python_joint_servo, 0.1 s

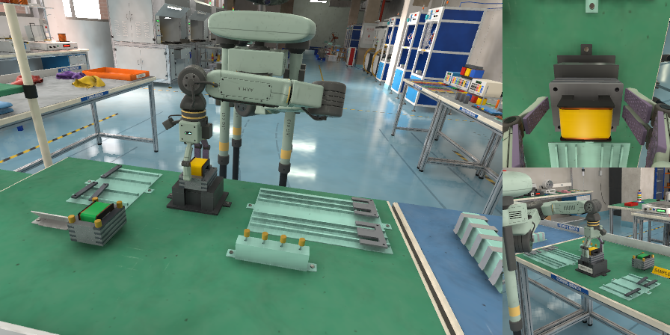R joints -50 101 76 124 73 95 14, 599 -91 100, 0 0 -100, -100 0 0, 104. Torso joints 613. Base. Camera 1325 186 466, -90 -14 -42, -18 98 6
arm.servo_j([-0.874, 1.763, 1.335, 2.161, 1.280, 1.654, 0.245])
arm.gripper.move(0.104)
torso.move(0.613)
base.move(0.000, 0.000, 0.000)

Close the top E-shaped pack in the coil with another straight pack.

arm.servo_j([-0.865, 1.779, 1.311, 2.147, 1.255, 1.668, 0.241])
